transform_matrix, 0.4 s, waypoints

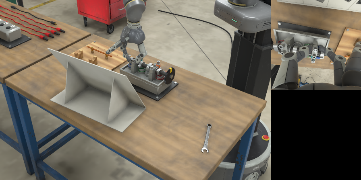R 621 -75 940, 3 -3 -100, 53 -85 4, 22, tips 0 -23 176, 30 124 158, 0 21 178, -30 123 158. Base. Camera 1258 1239 1803, -36 -73 -58, -89 45 -1
matrix: 0.846 0.532 0.030 0.621 0.533 -0.846 -0.033 -0.075 0.008 0.044 -0.999 0.940; gripper: 0.022; thumb: 0.000 -0.023 0.176; index: 0.030 0.124 0.158; middle: 0.000 0.021 0.178; ring: -0.030 0.123 0.158
base: 0.000 0.000 0.000

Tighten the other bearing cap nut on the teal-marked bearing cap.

matrix: 0.717 0.693 0.074 0.614 0.697 -0.713 -0.075 -0.079 0.001 0.105 -0.994 0.939; thumb: 0.000 -0.024 0.176; index: 0.030 0.124 0.157; middle: 0.000 0.022 0.178; ring: -0.030 0.125 0.157
